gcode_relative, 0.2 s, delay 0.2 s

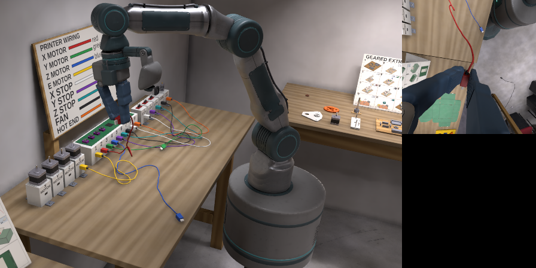R 378 424 1237, -15 2 -99, -98 9 15, 12. Base. Camera -115 1342 1701, 26 -86 -43, -94 -33 7

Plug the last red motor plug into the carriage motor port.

G91 G1 X0.6 Y0.5 Z1.6 A0.2 B0.0 C-0.2 S0.1
